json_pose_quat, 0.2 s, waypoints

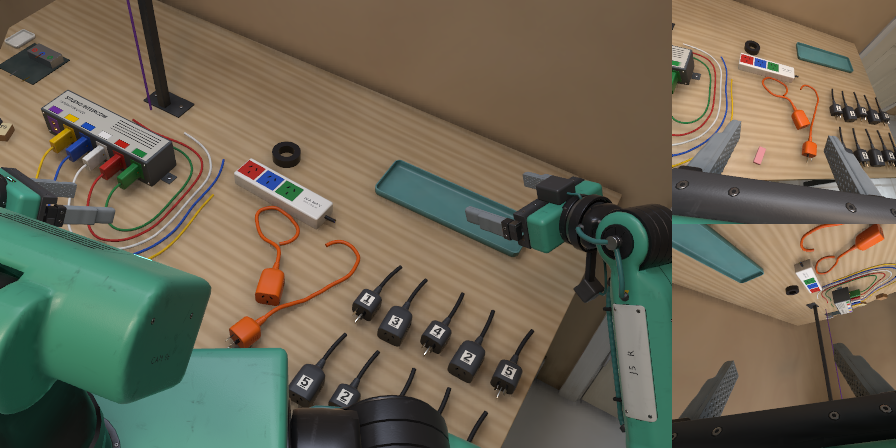R 486 -449 1048, 73 49 -47, -57 82 -2, 101. L 489 119 1035, 48 -65 -59, -68 -70 23, 88. Camera -145 -171 1731, 65 -5 -76, -3 -100 4
{"right": {"position": [0.486, -0.449, 1.048], "rotation": [0.492, -0.261, 0.818, 0.144], "gripper": 0.101}, "left": {"position": [0.489, 0.119, 1.035], "rotation": [0.260, 0.845, -0.286, 0.371], "gripper": 0.088}}

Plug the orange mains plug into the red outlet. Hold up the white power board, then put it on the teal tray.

{"right": {"position": [0.517, -0.413, 1.021], "rotation": [0.451, -0.288, 0.835, 0.133], "gripper": 0.097}, "left": {"position": [0.483, 0.082, 1.001], "rotation": [0.202, 0.877, -0.316, 0.299], "gripper": 0.081}}
